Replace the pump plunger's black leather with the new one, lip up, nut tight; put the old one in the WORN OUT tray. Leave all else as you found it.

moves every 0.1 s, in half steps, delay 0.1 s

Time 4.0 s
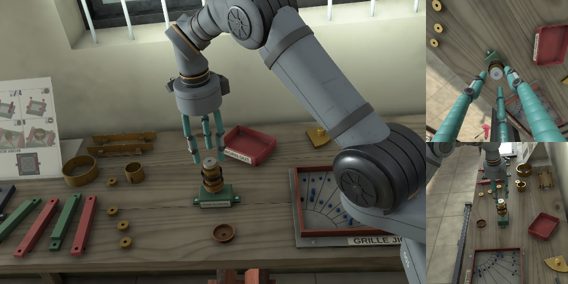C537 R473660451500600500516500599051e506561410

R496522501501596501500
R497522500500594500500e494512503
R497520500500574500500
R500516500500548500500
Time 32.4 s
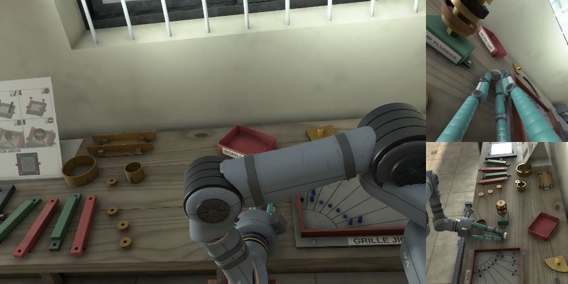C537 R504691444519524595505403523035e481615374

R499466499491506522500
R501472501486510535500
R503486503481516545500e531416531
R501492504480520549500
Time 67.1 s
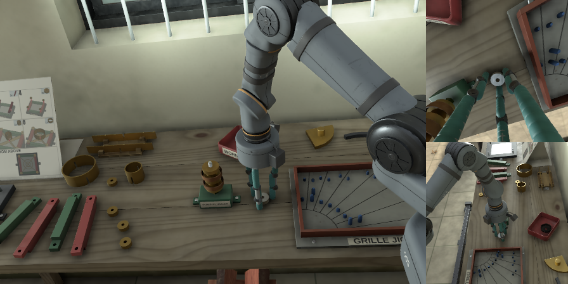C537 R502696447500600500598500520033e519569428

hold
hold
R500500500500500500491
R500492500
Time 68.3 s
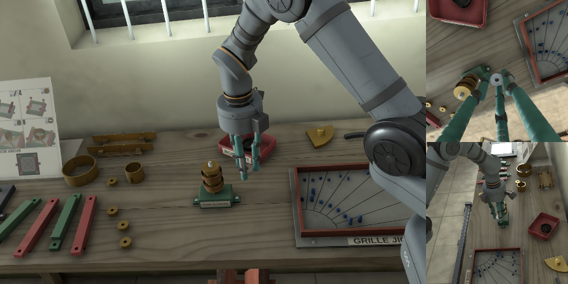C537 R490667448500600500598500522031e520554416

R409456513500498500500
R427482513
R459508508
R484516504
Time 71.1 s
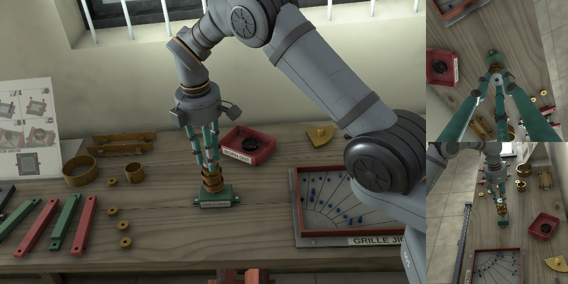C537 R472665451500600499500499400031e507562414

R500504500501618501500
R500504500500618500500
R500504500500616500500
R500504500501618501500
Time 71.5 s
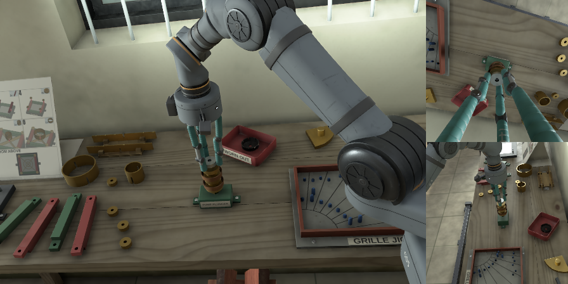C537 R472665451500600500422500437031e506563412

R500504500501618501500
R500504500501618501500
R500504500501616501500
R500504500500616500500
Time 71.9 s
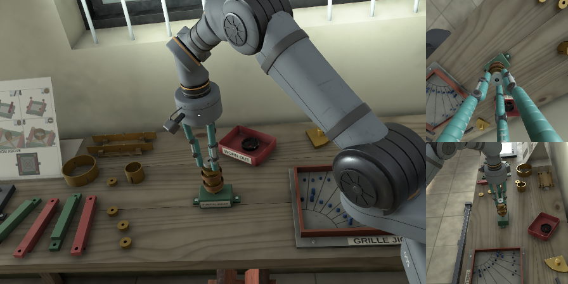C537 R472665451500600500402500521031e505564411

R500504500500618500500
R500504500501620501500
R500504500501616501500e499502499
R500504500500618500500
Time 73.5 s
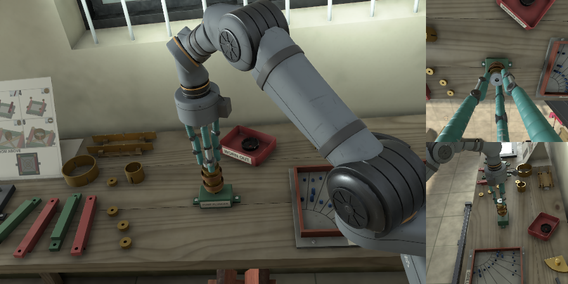C537 R472666451500600500571500571037e503568407

R500500500500400500500
R501498501500388500500
R500500500500386500500
R500500500500384500500
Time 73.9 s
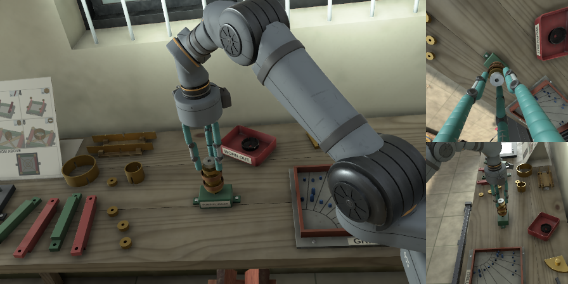C537 R472666451500600500497500600042e504566409

R500498500500384500500
R500498500500384500500
R500500500499386499500
R500500500499386499500
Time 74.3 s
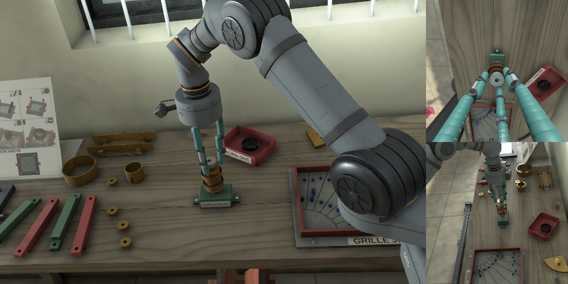C537 R472665451500600500420500560042e505564410

R500500500500386500500
R500500500499386501500
R500500500499386499500
R501500501499386499500
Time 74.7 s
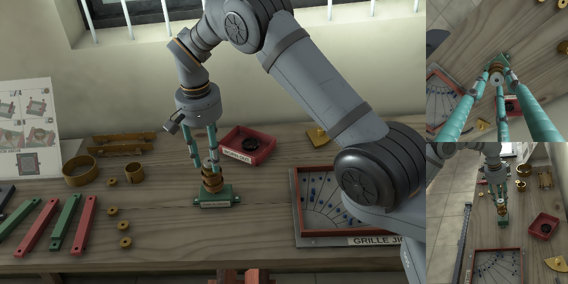C537 R472665451500600500402500478042e506563412

R500500500500384500500
R500500500500386500500
R500498500500386500500
R500500500499384499500
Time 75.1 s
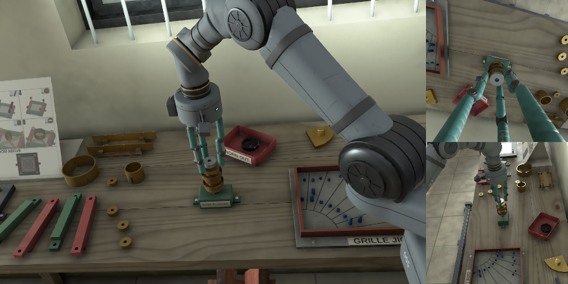C537 R472665451500600500456500410042e507562413

R500500500499386499500
R500500500500386500500
R500500500500386500500
R500500500499386499500
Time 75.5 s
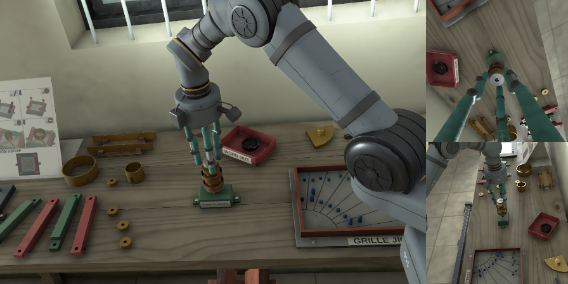C537 R472665451500600500541500409042e509562415

R500500500499386499500
R500500500500386500500
R500498500500386500500
R500498500500386500500
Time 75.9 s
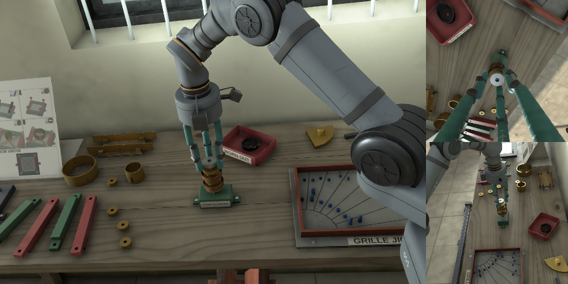C537 R472665451500600500596500473042e510562416

R500500500500394500500
R500500500500434500500
R500500500
hold
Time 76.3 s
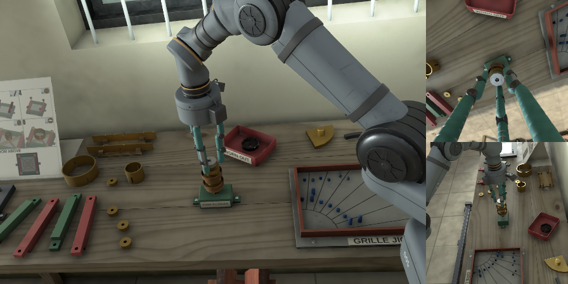C537 R472665451500600500597500524042e511562416

hold
R500500500500514500484
R500500500500532500500
R500500500500566500500
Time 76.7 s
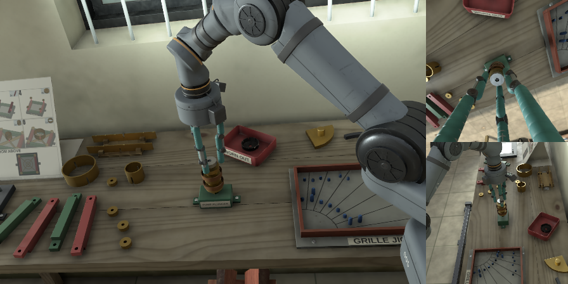C537 R472665451500600500599500513036e511562416

R500500500500598500500
R500500500500614500500
R500500500500616500500
R500500500500618500491
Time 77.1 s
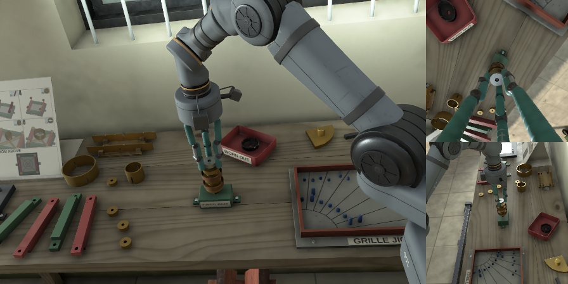C537 R472665451500600500578500437032e509562415

R500500500500616500500
R500500500501616501500
R500500500501616501500
R500500500501616501500
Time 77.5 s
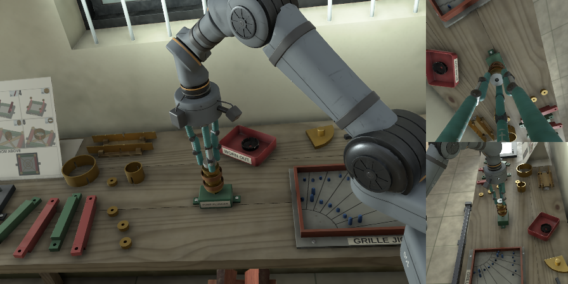C537 R472665451500600500499500400032e508562414

R500500500501616501500
R500500500501616501500
R501500501501616501500
R501500501501616501500
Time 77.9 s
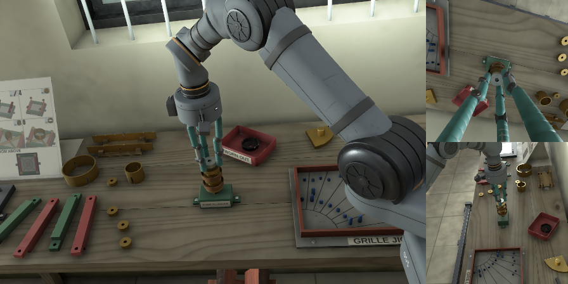C537 R472665451501600499422500438031e506563413

R500500500501616501500
R500500500501616501500
R500500500501616501500
R500500500501616501500
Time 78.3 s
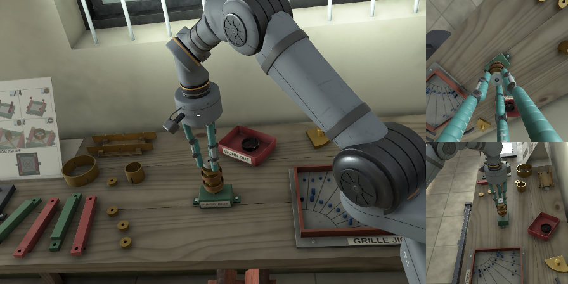C537 R472665451500600499402501521031e505564411

R500500500503616500500
R500500500503616500500
R500500500503616500500
R501500501500616500500
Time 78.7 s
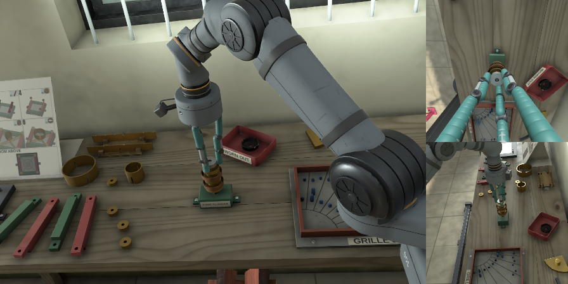C537 R472665451500600499456500590031e504565409

R501500501500616500500
R501500501501616499500e499502493
R500500500501616499500
R500500500500616500500
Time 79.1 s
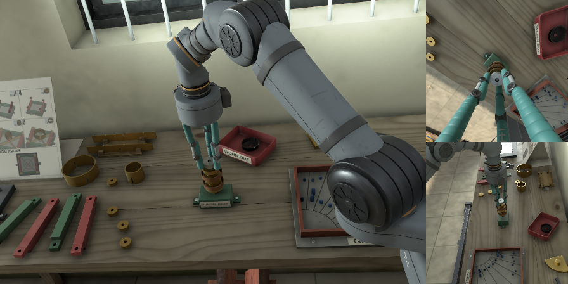C537 R472665451500600499542500591031e503567408

R501500501501606501500
R501500501500568500500
hold
hold
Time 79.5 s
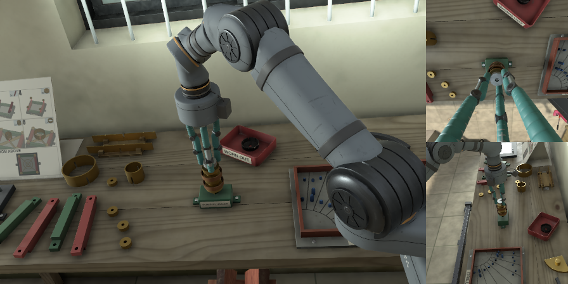C537 R472666451500600499581500558031e503568407

R501500501500500500500
hold
R501500501500496500511
R501500501500480500500
R501500501500458500500
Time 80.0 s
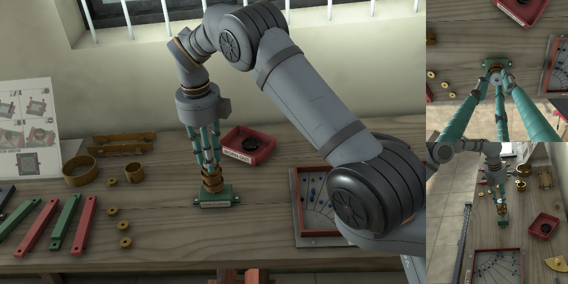C537 R472666451500600500577500563036e503568407

R499500499500426500500
R497500497500398500500
R499500499500388500500
R500500500500384500500
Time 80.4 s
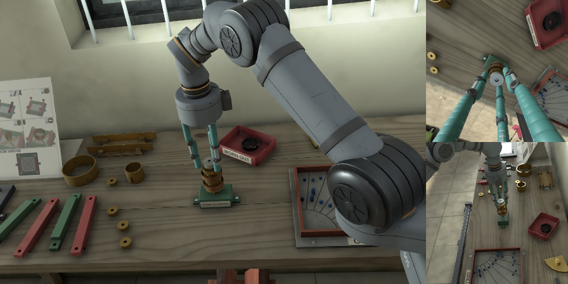C537 R472666451500600500519500598043e504566408

R500500500500384500500
R500500500500386500500
R500500500499386499500
R500500500499384499500
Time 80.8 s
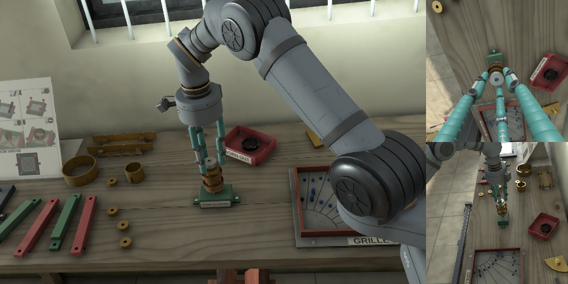C537 R472665451500600500437500577043e504564410

R500500500500384500500
R500500500500384500500
R500500500500386500500
R500500500499386499500
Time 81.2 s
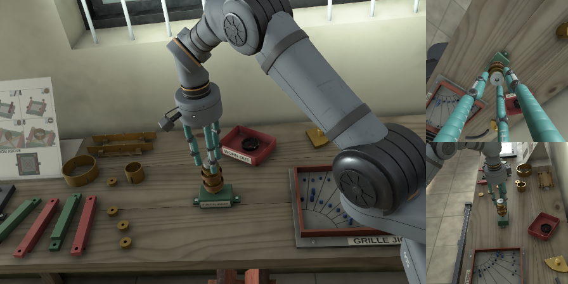C537 R472665451500600501400500499043e506563411

R500500500499386499500
R500500500499386499500
R500500500500386500500
R500500500499386501500
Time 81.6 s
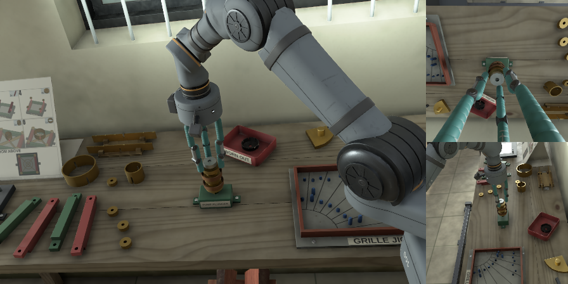C537 R472666451500600500437501423043e507562413

R500500500499386499500
R500500500499386499500
R499500499500386500500
R500500500500386500500
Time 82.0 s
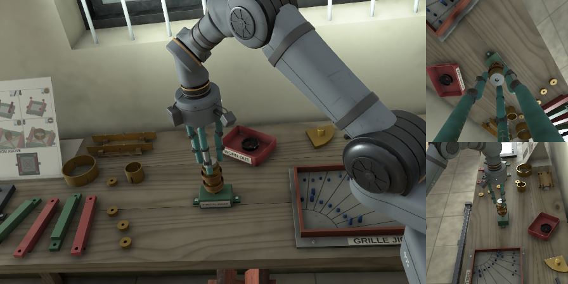C537 R472666451500600500519500402043e508562414

R500498500499384499500
R500500500499384499500
R500500500500386500500
R500500500500386500500
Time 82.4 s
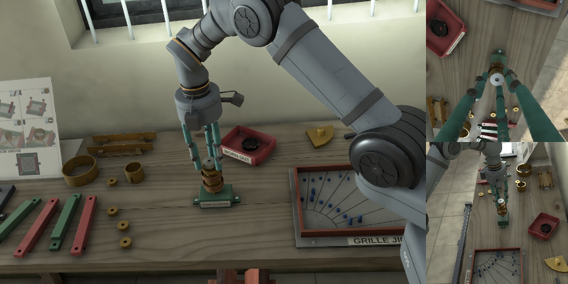C537 R472665451500600500588500452043e509562416

R500500500500386500500
R500500500500394500500
R500500500500434500500
hold
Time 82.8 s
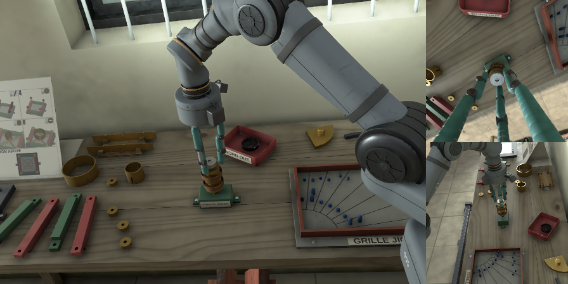C537 R472665451500600500597500522043e511562416

hold
R500500500500500500500
hold
hold
R501500501500514500460
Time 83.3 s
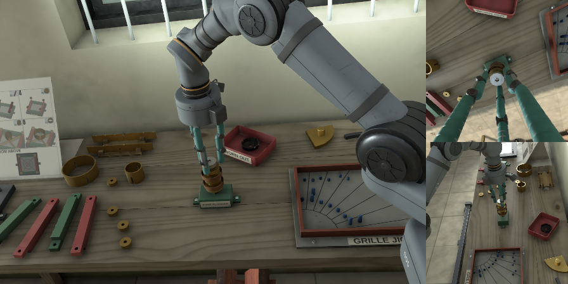C537 R472665451500600500597500524043e511562416

R501500501500532500460
R500500500500566500460
R499500499500598500465
R500500500500612500500
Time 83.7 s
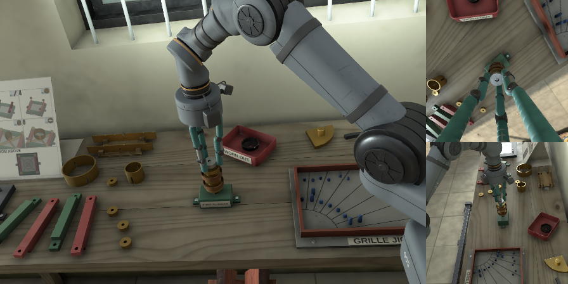C537 R472665451500600500597500476032e510562416

R500500500500616500500
R500500500500618500500
R500500500500616500500
R500500500500616500500
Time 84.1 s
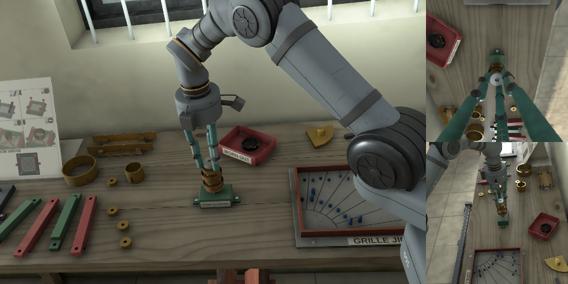C537 R472665451500600500542500409031e508562415

R501500501501616501500
R501500501501616501500
R500500500501616501500
R500500500501616501500
